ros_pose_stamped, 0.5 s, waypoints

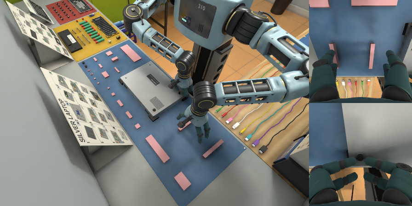R 266 130 39, -7 0 -100, -3 -100 0, 15, tips 19 -15 109, 19 16 109, -19 14 108, -19 -14 108. L 405 324 111, 1 0 -100, -4 -100 0, 112, tips 19 66 131, 19 -66 131, -19 -66 131, -19 66 131. Base. Camera 703 467 750, -33 -44 -84, -78 62 -2
right_pose: {position: {x: 0.2658, y: 0.1301, z: 0.0390}, orientation: {x: -0.999, y: 0.015, z: 0.037, w: 0.000}}
right_gripper: {position: 0.0146}
right_thumb: {thumb_x: 0.0186, thumb_y: -0.0153, thumb_z: 0.1093}
right_index: {index_x: 0.0186, index_y: 0.0155, index_z: 0.1092}
right_middle: {middle_x: -0.0186, middle_y: 0.0139, middle_z: 0.1082}
right_ring: {ring_x: -0.0186, ring_y: -0.0138, ring_z: 0.1083}
left_pose: {position: {x: 0.4053, y: 0.3239, z: 0.1105}, orientation: {x: -1.000, y: 0.019, z: -0.003, w: 0.001}}
left_gripper: {position: 0.1117}
left_thumb: {thumb_x: 0.0185, thumb_y: 0.0661, thumb_z: 0.1314}
left_index: {index_x: 0.0186, index_y: -0.0663, index_z: 0.1311}
left_middle: {middle_x: -0.0186, middle_y: -0.0664, middle_z: 0.1311}
left_ring: {ring_x: -0.0186, ring_y: 0.0661, ring_z: 0.1312}
base: {forward: 0.0000, left: 0.0000, turn_left: 0.000}

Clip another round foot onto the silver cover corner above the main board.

right_pose: {position: {x: 0.3035, y: 0.0608, z: 0.0579}, orientation: {x: -0.999, y: 0.015, z: 0.037, w: 0.000}}
right_gripper: {position: 0.0147}
right_thumb: {thumb_x: 0.0186, thumb_y: -0.0151, thumb_z: 0.1093}
right_index: {index_x: 0.0186, index_y: 0.0154, index_z: 0.1098}
right_middle: {middle_x: -0.0186, middle_y: 0.0141, middle_z: 0.1084}
right_ring: {ring_x: -0.0186, ring_y: -0.0151, ring_z: 0.1087}
left_index: {index_x: 0.0186, index_y: -0.0662, index_z: 0.1312}
left_middle: {middle_x: -0.0186, middle_y: -0.0663, middle_z: 0.1312}
left_ring: {ring_x: -0.0186, ring_y: 0.0651, ring_z: 0.1309}
